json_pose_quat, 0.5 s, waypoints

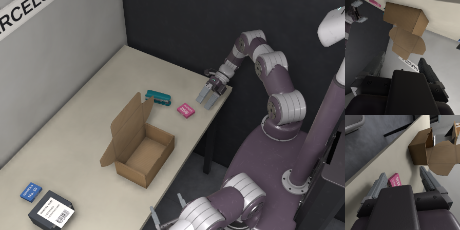R 421 -333 91, 20 83 -53, 20 49 85, 91. L 299 205 160, 78 -63 -7, 61 77 -18, 94. Base. Camera -23 728 1395, 32 -55 -77, -87 -49 0
{"right": {"position": [0.421, -0.333, 0.091], "rotation": [0.037, 0.139, 0.862, 0.486], "gripper": 0.091}, "left": {"position": [0.299, 0.205, 0.160], "rotation": [0.619, 0.179, 0.710, -0.285], "gripper": 0.094}, "base": [0.000, 0.000, 0.000]}

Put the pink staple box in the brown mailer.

{"right": {"position": [0.457, -0.355, 0.079], "rotation": [0.241, -0.250, 0.857, 0.381]}, "left": {"rotation": [0.620, 0.179, 0.709, -0.285]}, "base": [0.000, 0.000, 0.001]}
